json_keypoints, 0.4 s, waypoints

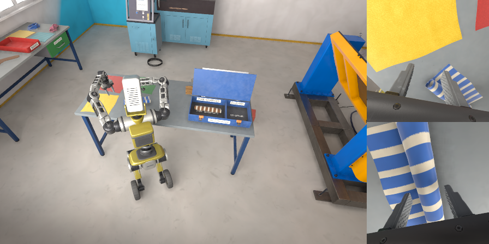R 457 -65 52, 0 -1 -100, -99 12 0, 59. L 566 154 122, -9 -15 -98, 43 -90 10, 50. Base. Camera -1125 105 1386, 63 -27 -73, -37 -93 2
{"right": {"points": [456.9, -64.6, 171.8, 495.9, -70.0, 51.7, 417.5, -60.7, 51.8]}, "left": {"points": [576.5, 171.8, 240.5, 580.6, 122.1, 126.0, 550.8, 184.9, 118.9]}, "base": [0.0, 0.0, 0.000]}

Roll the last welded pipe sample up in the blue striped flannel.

{"right": {"points": [454.8, -64.4, 181.3, 490.7, -61.4, 61.3, 418.9, -68.9, 61.4]}, "left": {"points": [576.6, 171.7, 240.5, 580.7, 122.0, 125.9, 550.8, 184.8, 118.9]}}
